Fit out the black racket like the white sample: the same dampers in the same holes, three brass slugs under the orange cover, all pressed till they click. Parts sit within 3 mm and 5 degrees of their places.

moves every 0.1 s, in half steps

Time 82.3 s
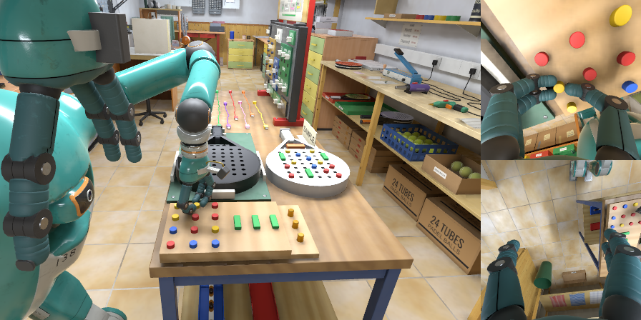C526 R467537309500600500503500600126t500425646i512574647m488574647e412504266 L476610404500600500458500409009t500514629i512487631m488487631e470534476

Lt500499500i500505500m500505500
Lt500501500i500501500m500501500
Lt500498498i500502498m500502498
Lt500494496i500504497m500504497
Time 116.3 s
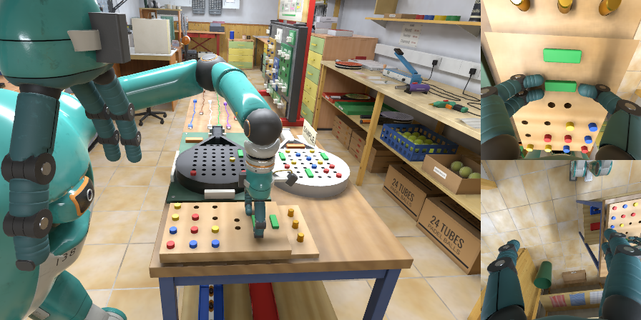C526 R467537309500600500503500600126t500425646i512574647m488574647e412503266 L511610391500600500508500400047t500533629i512469631m488469630e481540458

Lt500497500i500504500m500504500
Lt500496500i500505500m500505500
Lt500496500i500505500m500505500
Lt500494500i500502500m500505500
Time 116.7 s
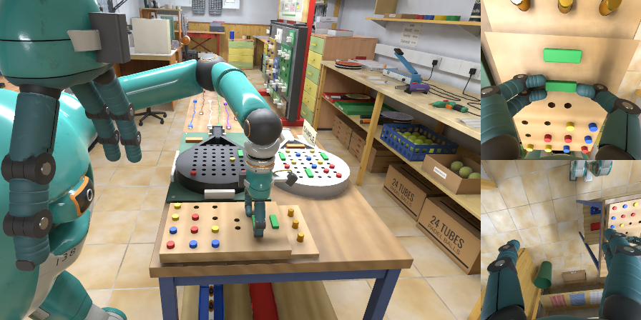C526 R467537309500600500503500600126t500425646i512574647m488574647e412503266 L511610391500600500508500400039t500529629i512472631m488473631e481540458

Lt500498500m500501500
Lt500496499i500504499m500502499
Lt500495498i500505498m500503498
Lt500496498m500502498
Lt500495498m500503499
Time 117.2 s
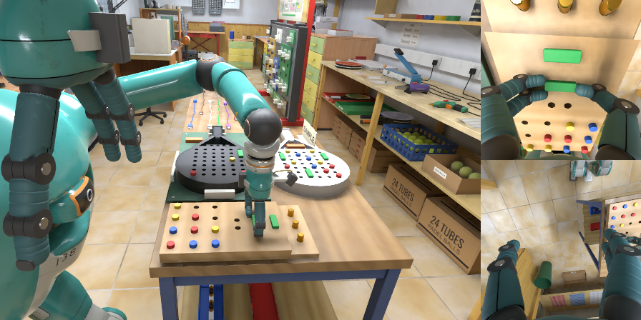C526 R467537309500600500503500600126t500425646i512574647m488574647e412503266 L511610391500600500508500400038t500528629i512472630m488474630e481540458

Li500505499m500502500
hold
hold
L500492500
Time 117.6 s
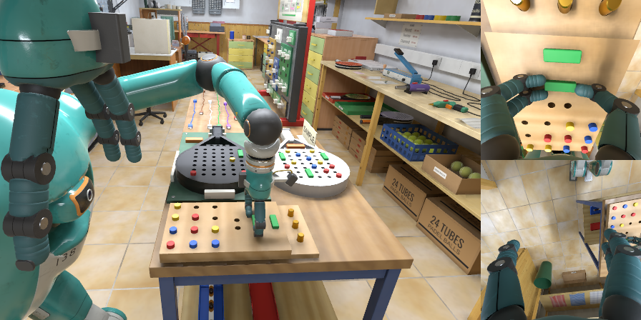C526 R467537308500600500503500600126t500425646i512574647m488574647e412503266 L511610391500600500508500400038t500528629i512472631m488474630e481540458

L500482500
L502472498
L500466500
L495456509
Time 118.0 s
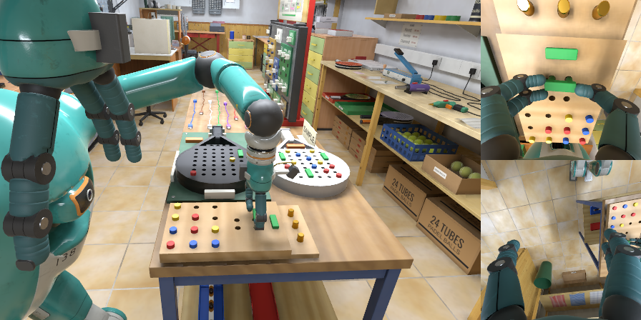C526 R467537308500600500503500600126t500425646i512574647m488574647e412503266 L511604391500600500508500400038t500528629i512472631m488474630e480538458

L490450517
L480454534
L470464554
L459476571e458482573
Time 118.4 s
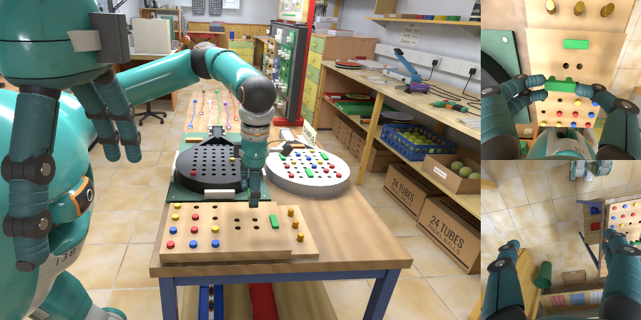C526 R467537308500600500503500600126t500425646i512574647m488574647e412503266 L508596396500600500508500400038t500528629i512472631m488474630e476533466

L452486582e448484580
L449494586
L447498588i500507498m500503499
L447500588t500495499
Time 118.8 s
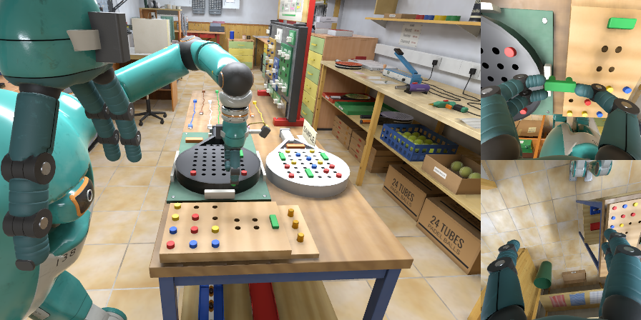C526 R467537308500600500503500600126t500425646i512574647m488574647e412504266 L496593417501600500508500400038t500528629i512472631m488474630e463531484

L449502586t500496499i500506498m500502499
L452506582
L460512573m500501500
L471518549
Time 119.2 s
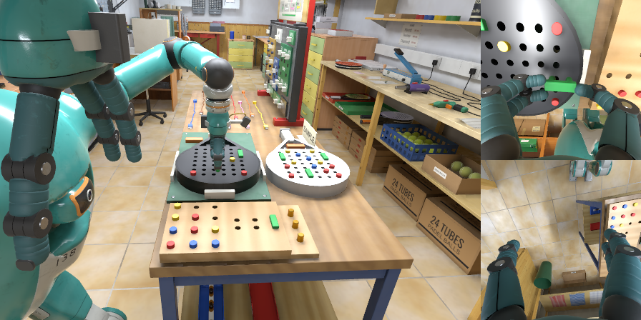C526 R467537309500600500503500600126t500425646i512574647m488574647e412504266 L486594435501600500508500400037t500528629i512472631m488475630e447534499

L485522526
L495514511
L498506502
hold
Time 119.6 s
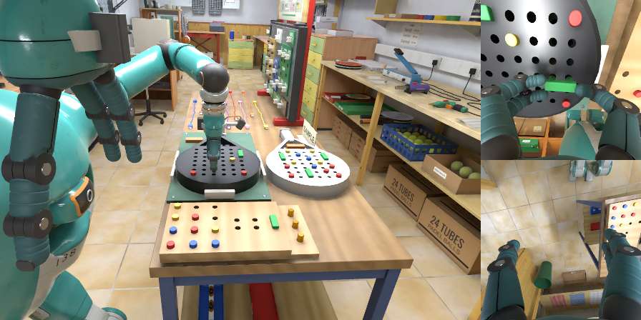C526 R467537308500600500503500600126t500425646i512574647m488574647e412504266 L484597439500600500508500400038t500528629i512472631m488474630e444535502

hold
hold
L500502500500496500500
L500506500500492500500
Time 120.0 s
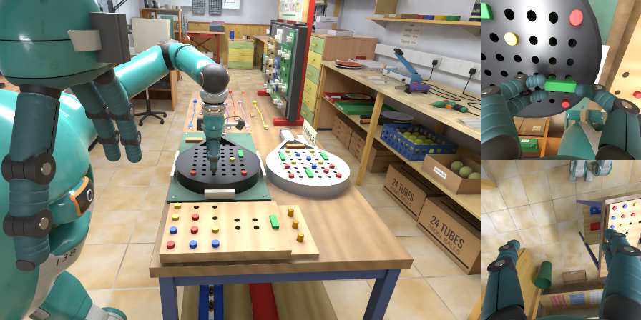C526 R467537308500600500503500600126t500425646i512574647m488574647e412504266 L484598439500600500510500401038t500528629i512472631m488474630e444535502

L498508500
L500508500
L500508500
L500506500
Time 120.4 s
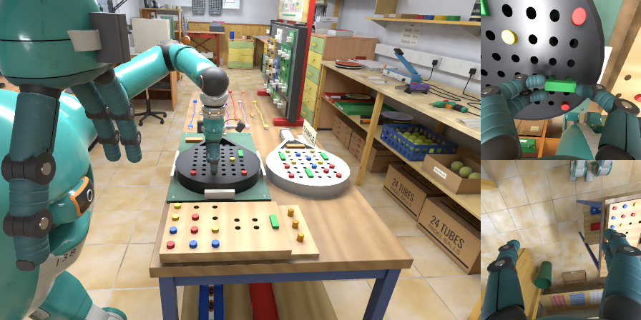C526 R467537309500600500503500600126t500425646i512574647m488574647e412504266 L484600439500600500512500401038t500528629i512472631m488474630e444536502

L500508500
L500510500
hold
L500502500
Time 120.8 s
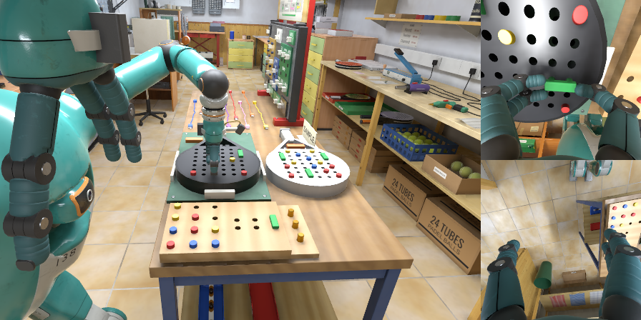C526 R467537309500600500503500600126t500425646i512574647m488574647e412504266 L484601439500600500512500401038t500528629i512472631m488474630e444536502

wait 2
L500502500t500492497i500508497m500504499
L500508500t500488495i500512495m500508497
L500512500t500487495i500513495m500509497
L500510500t500487495i500515495
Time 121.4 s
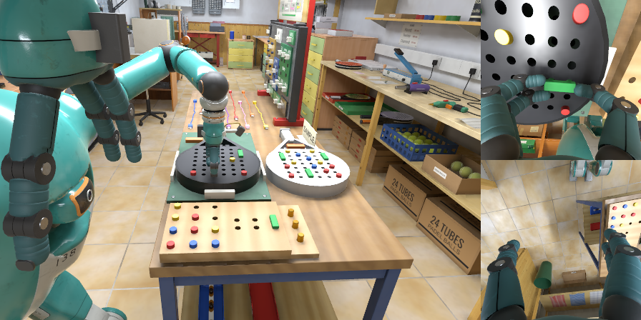C526 R467537308500600500503500600126t500425646i512574647m488574647e412504266 L484603439500600500512500401034t500527629i512472631m488479629e445537502

L500510500i500516494m500504499
L500512500t500487494m500502500
L500512500e498496502
L500514502t500487494i500517494m500502500
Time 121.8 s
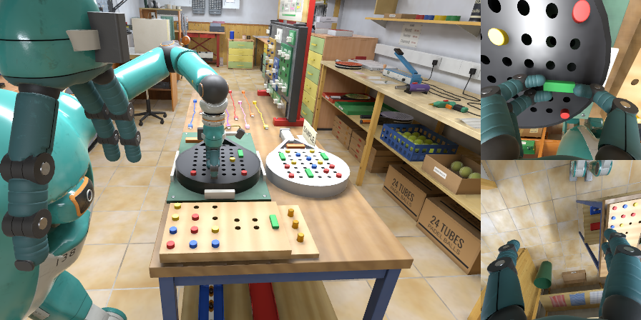C526 R467537308500600500503500600126t500425646i512574647m488574647e412503266 L484604439501600500512500401033t500526628i512471630m488481629e445537502

L500518502t500485493i500519492m500504499
L498520502t500483492i500521491m500506498
L498520504i500519494m500508496
Li500519495
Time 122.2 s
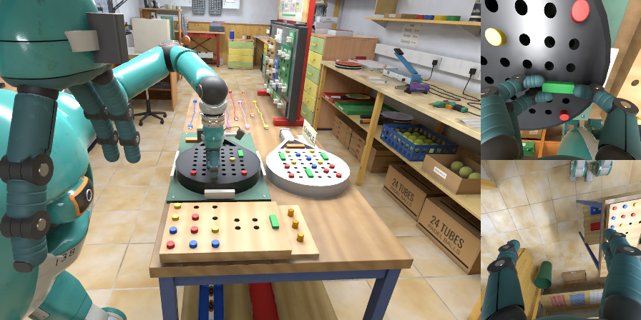C526 R467537308500600500503500600126t500425646i512574647m488574647e412503266 L484605438501600500512500401031t500525627i512470628m488483628e445537502

L498518504
hold
Lt500487495i500516497m500504498
L498510504t500495499i500507500m500501500
L498502504t500501500i500500501m500499500
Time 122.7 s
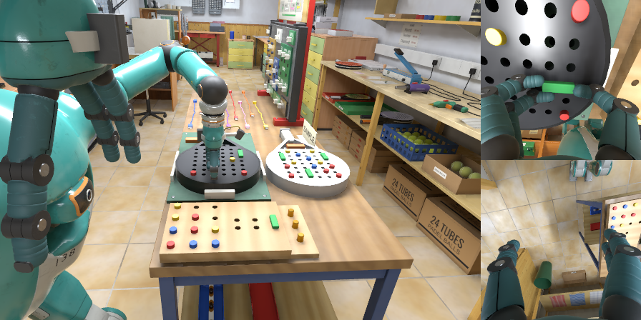C526 R467537308500600500503500600126t500425646i512574647m488574647e412503266 L484605438501600500512500401031t500525627i512470629m488484627e445537502

L498500504t500502500i500499501m500498500
L500500502t500503501i500498504m500496500
L500500502t500504501i500496505m500495500
L500498502t500505501i500496507m500486502
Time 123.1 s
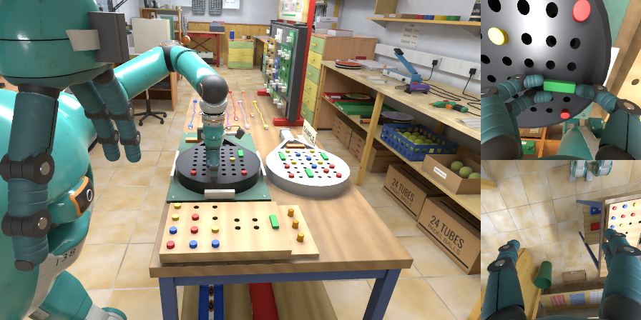C526 R467537308500600500503500600126t500425646i512574647m488574647e412503266 L484604439500600501512501401038t500529628i512469631m488480627e445536502

L500490502t500505501i500493508m500484503
L500482502t500502501i500491508m500485503
L501486510i500492505m500495501
L500494516i500500499m500501501
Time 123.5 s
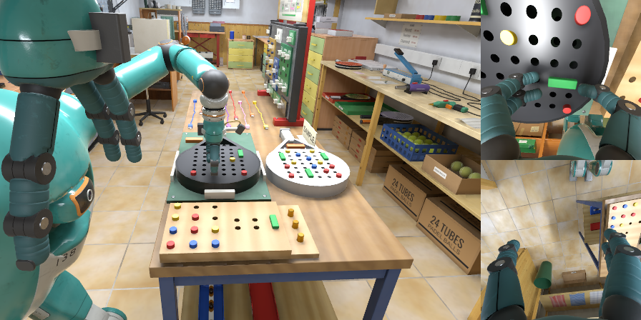C526 R467537309500600500503500600126t500425646i512574647m488574647e412503266 L484601440500600500512500401052t500533629i512461640m488466630e444536502

L499498512i500505493m500503500
Li500507492
Lt500501500
Lt500499500i500502497m500503500
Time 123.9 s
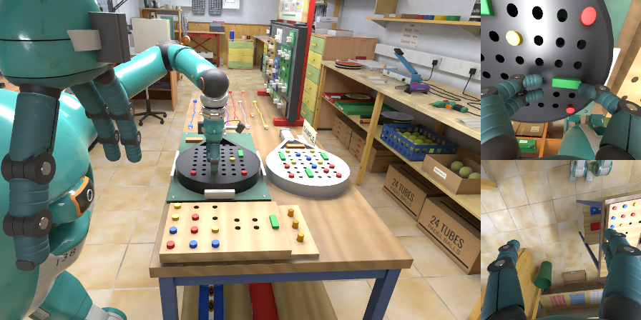C526 R467537309500600500503500600126t500425646i512574647m488574647e412503266 L484601441500600500512500401047t500532629i512468632m488468630e442536503

Lt500498500i500504499m500505500
Lt500497500i500504499m500505500
Lt500497500i500505500m500505500
Lt500494500i500505500m500505500
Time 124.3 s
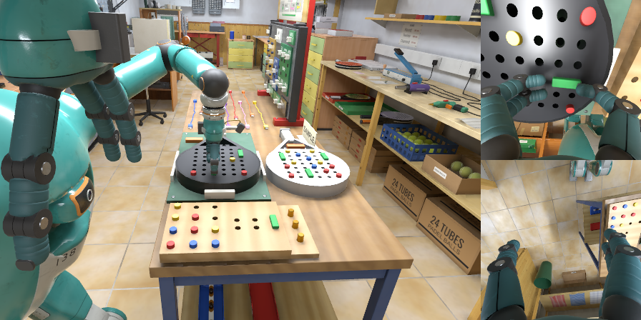C526 R467537309500600500503500600126t500425646i512574647m488574647e412503266 L484601441500600500512500401040t500530629i512472631m488473630e442536503

Li500505500m500505500
Li500505500m500505500
Lt500498500i500505500m500505500
Lt500498500i500505500m500505500
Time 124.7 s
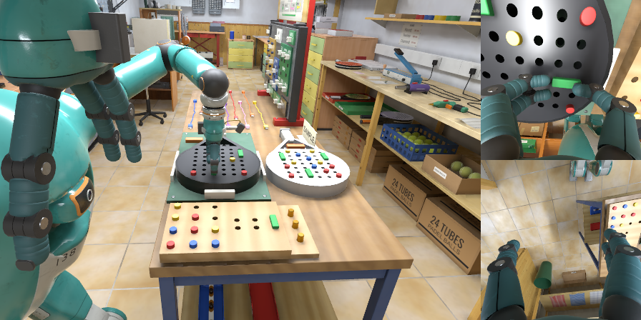C526 R467537309500600500503500600126t500425646i512574647m488574647e412503266 L484601441500600500512500401028t500525629i512478631m488480630e442536503

Lt500497500i500505500m500505500
Lt500496500i500505500m500505500
Lt500496500i500505500m500505500
Lt500496500i500505500m500505500
